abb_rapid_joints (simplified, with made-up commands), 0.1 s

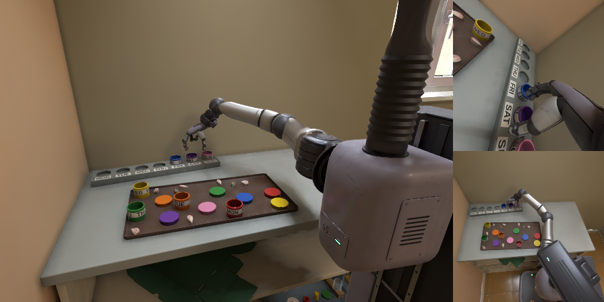R joints 95 102 95 62 -80 -64 -26, 336 -667 103, 0 0 -100, 96 -29 0, 60, tips 12 3 105, 20 76 105, 5 76 105, -8 34 54. Torso joints 728. Base. Camera 393 345 461, -18 -92 -35, -98 19 0
MoveAbsJ [94.5,102.2,95.4,62.1,-80.2,-64.4,-25.9], v10, fine, tool0;
g_MoveTo 60.4;
Set_thumb [12.1,2.5,104.6];
Set_index [20.4,75.6,105.4];
Set_middle [5.1,75.5,105.4];
Set_ring [-8.2,34.2,54.3];
Set_torso [728.4];
Set_base [0.0,0.0,0.0];

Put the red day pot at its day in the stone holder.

MoveAbsJ [95.8,111.1,94.3,79.0,-76.1,-66.7,-30.2], v800, fine, tool0;
g_MoveTo 60.9;
Set_thumb [12.2,2.3,104.6];
Set_index [20.4,75.8,105.4];
Set_middle [5.0,76.3,105.4];
Set_ring [-8.2,34.2,54.8];
Set_base [-0.1,0.0,0.0];
